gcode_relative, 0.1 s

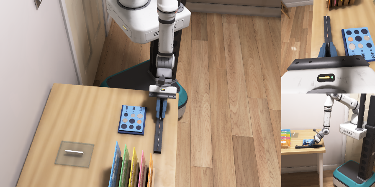R 246 549 38, 44 59 -67, 81 -59 0, 12. Base. Camera 699 1153 1123, -32 -54 -78, -86 51 0

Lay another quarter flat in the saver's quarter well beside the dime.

G91 G1 X0.0 Y0.0 Z0.0 A0.0 B0.0 C0.0 S8.4
